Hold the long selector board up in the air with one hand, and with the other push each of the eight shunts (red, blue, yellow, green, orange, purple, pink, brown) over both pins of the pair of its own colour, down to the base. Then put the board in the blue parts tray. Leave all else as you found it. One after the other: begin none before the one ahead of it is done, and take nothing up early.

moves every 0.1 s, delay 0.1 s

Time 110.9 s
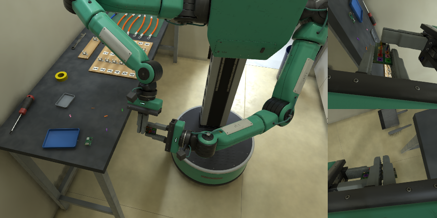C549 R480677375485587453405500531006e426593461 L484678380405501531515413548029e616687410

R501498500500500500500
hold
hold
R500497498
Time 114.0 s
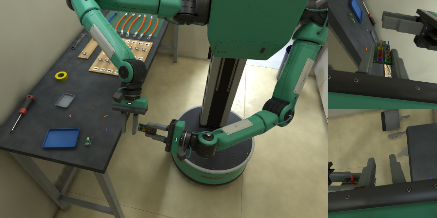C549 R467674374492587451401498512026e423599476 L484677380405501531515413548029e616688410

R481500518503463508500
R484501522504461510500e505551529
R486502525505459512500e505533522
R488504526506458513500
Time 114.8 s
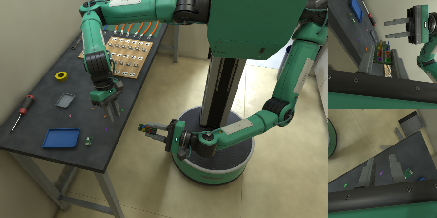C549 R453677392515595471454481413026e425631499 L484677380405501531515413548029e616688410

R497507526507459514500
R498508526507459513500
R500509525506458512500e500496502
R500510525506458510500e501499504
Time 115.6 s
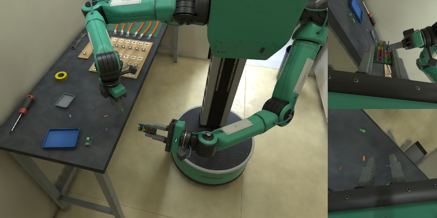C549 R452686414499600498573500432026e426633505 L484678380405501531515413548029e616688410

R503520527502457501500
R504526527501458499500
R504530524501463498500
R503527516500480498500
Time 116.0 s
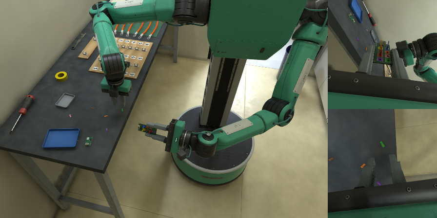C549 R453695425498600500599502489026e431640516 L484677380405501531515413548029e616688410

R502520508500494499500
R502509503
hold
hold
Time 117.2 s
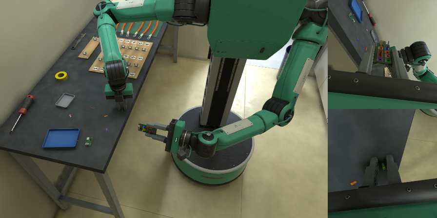C549 R453706430500600500600500509016e433642520 L484677380405501531515413548029e616688410

hold
hold
hold
hold
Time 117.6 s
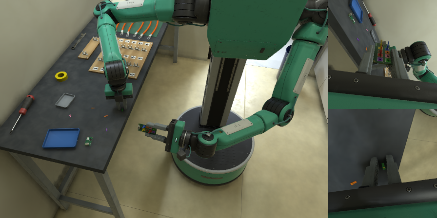C549 R453706430500600500600500509016e433642520 L484677380405501531515413548029e616688410

hold
R501499501500500500490
hold
hold
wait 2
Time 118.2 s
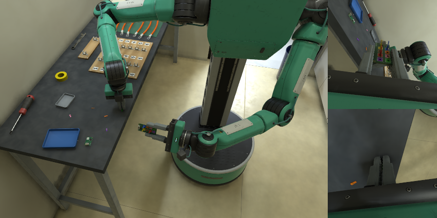C549 R453706430500600500600500509004e433642520 L484677380405501531515413548029e616688410

hold
R501487499
R501474497499503500500
R501462490499517502500
R502457483500532503500
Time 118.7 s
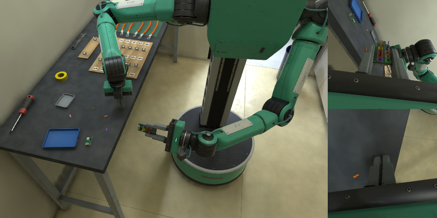C549 R453699429500600500600500503004e433642520 L484677380405501531515413548029e616688410

R502459477500540502500
R502465476499543500500
R503471476498543498500
R504474475497543496500e489479476
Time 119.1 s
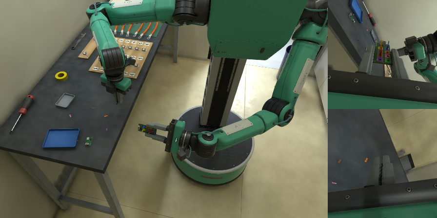C549 R454683418497600500584502446004e428637509 L484678380405501531515413548029e616688410

R504477476496542494500e492480480
R505479475495542492500e494484485
R506481475494542491500
R506482475494541490500
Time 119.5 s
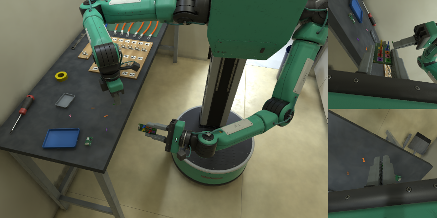C549 R455673407505600493536492407004e425630500 L484677380405501531515413548029e616688410

R507483474493541488500
R508485474493541487500
R509487474493541487500
R510488473493541487500
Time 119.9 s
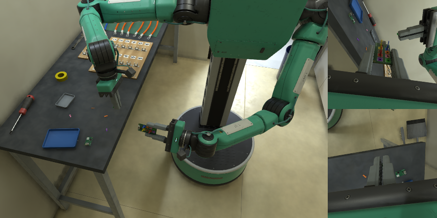C549 R458667396513597478473482405004e424627496 L484677380405501531515413548029e616688410

R512489473493541487500
R514490473493540487500
R517493473493541488500
R520495473494541489500
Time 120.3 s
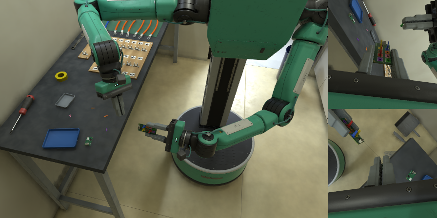C549 R463663383512591461421485441004e423621493 L484677380405501531515413548029e616688410

R524498475495539490500e500450466
R526502478495537492500
R530507483497536494500e509453448
R534510488498535495500
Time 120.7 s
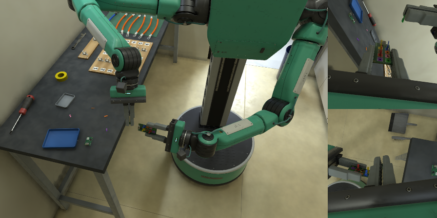C549 R473664373498587451400495496004e423601479 L484677380405501531515413548029e616688410

R535513492498530495500
R531512496498518497500
R522510500499507499500
R512505502
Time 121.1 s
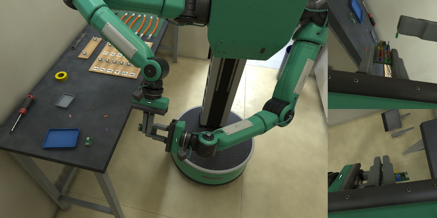C549 R486669369485587453405500531004e430585455 L484678380405501531515413548029e616688410

hold
R501499502
hold
hold
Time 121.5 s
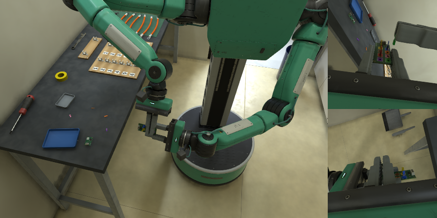C549 R488670370485587452405500531004e431585451 L484677380405501531515413548029e616688410

R502501503
R503503505
R503503506
R502502506
R503502506
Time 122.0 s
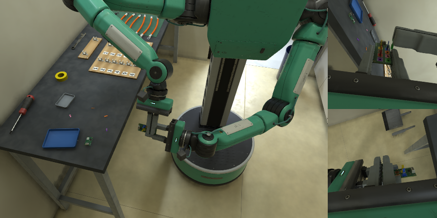C549 R488672371485587453405501531004e431585451 L484677380405501531515413548029e616688410

R503502505e501498498
Re501497498
hold
R501499502
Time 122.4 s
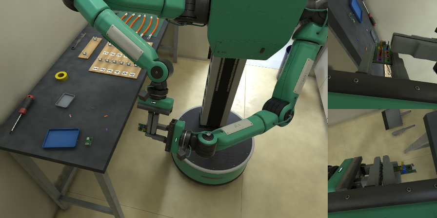C549 R489673373485587452405501531004e431585451 L484677380405501531515413548029e616688410

hold
hold
R502500502
R503501504
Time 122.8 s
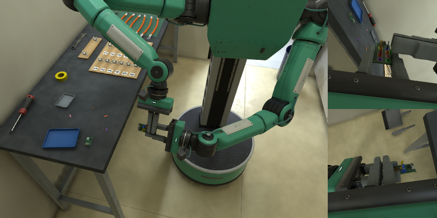C549 R489673373485587452405501531004e431585452 L484677380405501531515413548029e616688410

R503502506
R502502506
hold
hold
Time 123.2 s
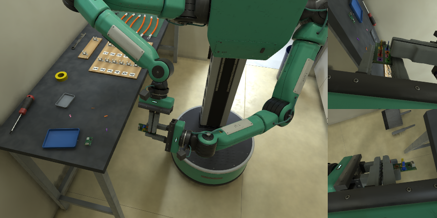C549 R489674375485586452405501531004e431586452 L484678381405501531515413548029e616688410

hold
hold
R501499501501500500509
hold
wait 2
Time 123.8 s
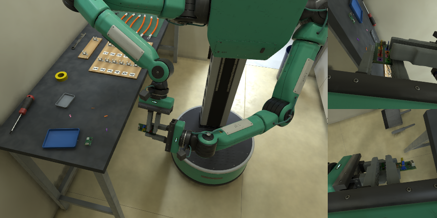C549 R489674375485587453405500531013e431585452 L484677380405501531515413548029e616688410

R501498500
R500496496
R499494493
R499496494
R500499497500500500487
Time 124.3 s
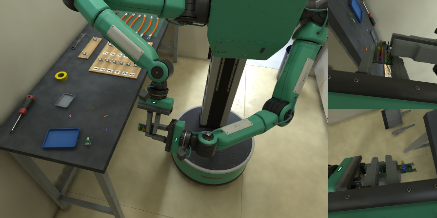C549 R489673373485587453405500531013e431585451 L484677380405501531515413548029e616688410

R501500499
R501501500
R501501502
R501501504
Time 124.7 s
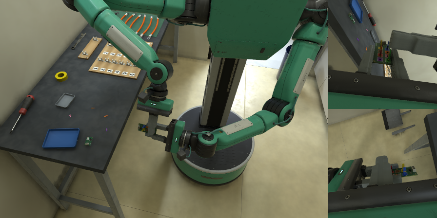C549 R489673371485587453405500531000e432584450 L484677380405501531515413548029e616688410

R502501505
R503502506
R503503507
R503503507
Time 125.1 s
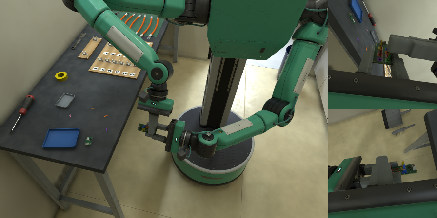C549 R489674373485587453405500531000e431585451 L484678380405501531515413548029e616688410

R502502505
hold
hold
R500497498
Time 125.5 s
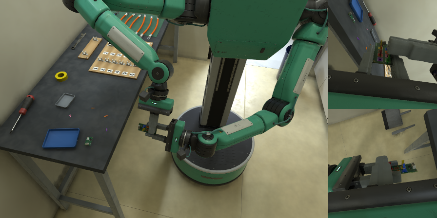C549 R489675374485587452405500531000e431586451 L484678381405501531515413548029e616688410

R497494493
R488492493
R479493497
R468494503
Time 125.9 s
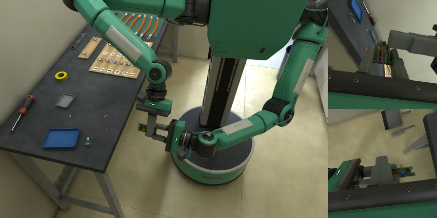C549 R487673372485587453405500531000e431585453 L484677380405501531515413548029e616688410

R461495508500498500526
R461498514500487502500
R464501518501475505500
R470505522502468507500
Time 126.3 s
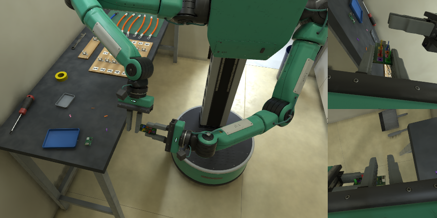C549 R471672374488587452403500523026e424596472 L484677380405501531515413548029e616688410

R476507524504466509500
R479509526505464511500e507560539
R481510526507463513500e508540527
R482511527509463514500e506523519
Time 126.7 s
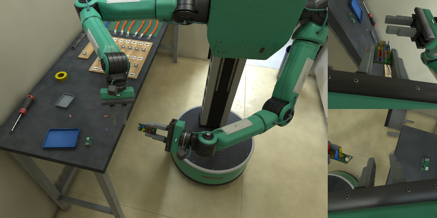C549 R459675384502589454404488473026e423625496 L484677380405501531515413548029e616688410

R484510526509463513500e504510512
R485512527510463513500
R486512527511463513500
R487513527512463512500
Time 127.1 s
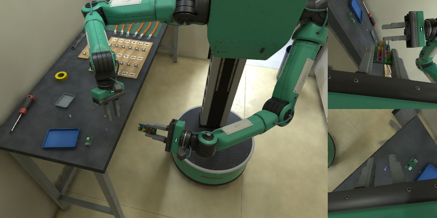C549 R451680395506595469437480425026e426633503 L484677380405501531515413548029e616688410

R487515527512463511500
R487517527511462509500
R487520528510462507500
R488526529509462506500
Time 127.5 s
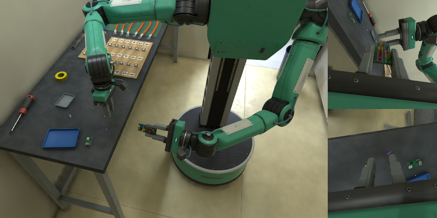C549 R445687406503599488490488401026e426633505 L484677380405501531515413548029e616688410

R489532530507463504500e503499512
R491532524505472502500e503500510
R496525513502488501500e501499504
R499514505e500499499
